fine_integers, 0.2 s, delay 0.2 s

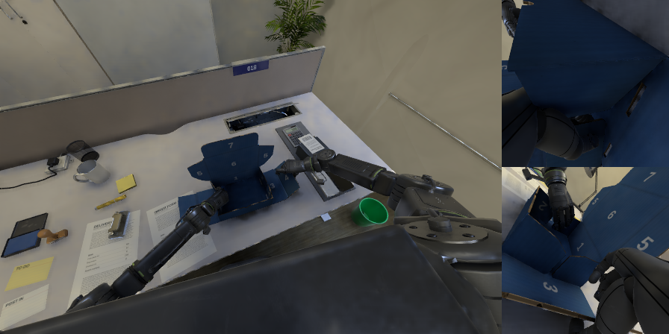R 463 -251 798, 12 35 -93, 30 88 37, 29, tips 13 11 91, 13 68 91, 5 36 62, -8 34 56, -18 33 50. L 453 48 763, 69 14 -71, -21 98 0, 0, tips 12 -32 104, 20 -43 106, 4 -43 104, -10 -41 102, -23 -40 91. Base. Camera 119 -18 1459, 54 -13 -83, -23 -97 0
46256,-25125,79816,4916,29832,5772,2868,1255,1068,9060,1318,6761,9106,541,3631,6246,-846,3375,5568,-1800,3311,5038,45288,4796,76273,-2476,23485,953,0,1182,-3161,10406,1954,-4276,10576,387,-4278,10399,-1048,-4073,10189,-2328,-4040,9108,0,0,0

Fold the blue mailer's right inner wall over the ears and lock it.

45006,-18470,84735,4950,30233,4290,2784,1267,1138,9020,1319,6777,9110,542,3632,6257,-847,3376,5570,-1779,3312,5050,45473,5024,75514,-2469,23470,1067,0,1437,-4569,9901,1717,-3274,10166,397,-4108,10328,-1020,-3917,10159,-2269,-3993,9149,-8,1,-1
